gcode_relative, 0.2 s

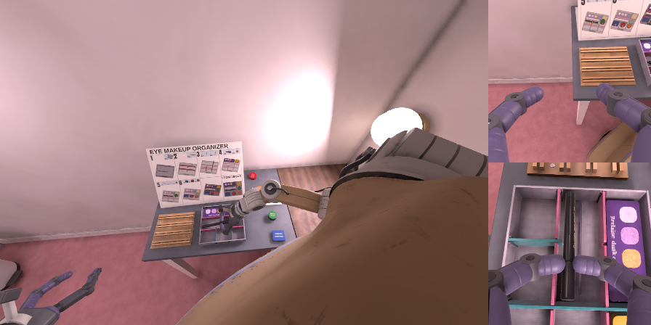R 349 -158 43, 36 49 -79, 81 -59 0, 6, tips 0 -12 130, 0 10 131. L 390 215 260, 62 -44 -64, -58 -82 0, 52, tips 0 34 146, 0 -34 146. Base. Head -41 48. Camera 73 -51 754, 50 -44 -74, -66 -75 0

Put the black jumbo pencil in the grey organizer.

T1 G91 G1 X0.2 Y0.4 Z-8.6 A-0.8 B0.3 C0.0 S0.0
T1 M100 (thumb) 0.0 -1.0 0.0
T1 M100 (index) 0.0 0.9 0.9
T2 G91 G1 X0.0 Y0.0 Z0.0 A0.0 B0.0 C0.0 S52.2
